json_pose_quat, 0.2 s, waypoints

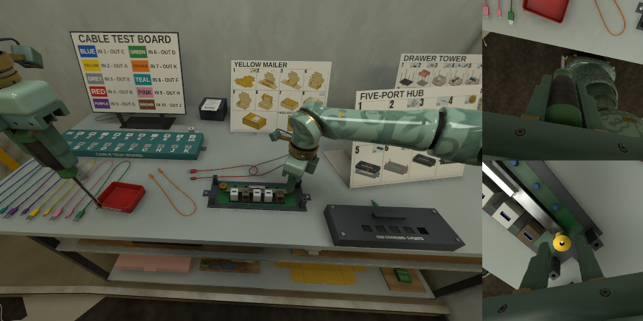R 532 -132 56, 0 -1 -100, 87 -49 0, 31. L 382 322 271, 0 0 -100, -2 -100 0, 29. Base. Camera 172 4 474, 74 4 -68, 5 -100 0
{"right": {"position": [0.532, -0.132, 0.056], "rotation": [0.003, 0.862, 0.507, -0.001], "gripper": 0.031}, "left": {"position": [0.382, 0.322, 0.271], "rotation": [0.001, -1.000, 0.009, -0.001], "gripper": 0.029}, "base": [0.000, 0.000, 0.000]}

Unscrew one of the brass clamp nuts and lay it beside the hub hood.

{"right": {"position": [0.531, -0.132, 0.056], "rotation": [0.003, 0.959, 0.283, -0.002]}, "left": {"gripper": 0.019}}
